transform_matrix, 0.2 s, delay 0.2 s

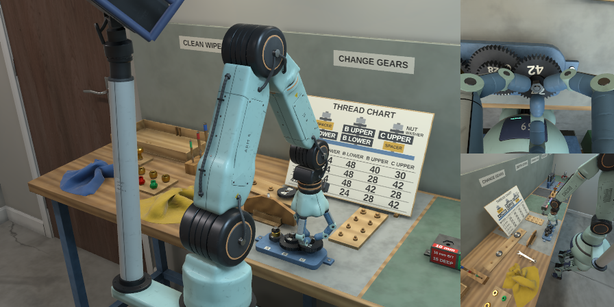R 316 -27 53, 0 0 -100, -45 -89 0, 18, tips 0 -17 132, 15 9 132, -14 8 132. Base. Camera -774 -639 863, 72 56 -40, 59 -80 -7
matrix: 0.891 -0.453 -0.003 0.316 -0.453 -0.891 -0.004 -0.027 -0.001 0.005 -1.000 0.053; gripper: 0.018; thumb: 0.000 -0.017 0.132; index: 0.015 0.009 0.132; middle: -0.014 0.008 0.132
base: 0.000 0.000 0.000

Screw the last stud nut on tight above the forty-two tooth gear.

matrix: 0.922 0.387 0.000 0.317 0.387 -0.922 0.002 -0.028 0.001 -0.002 -1.000 0.053; gripper: 0.019; thumb: 0.000 -0.017 0.133; index: 0.015 0.009 0.133; middle: -0.015 0.009 0.133
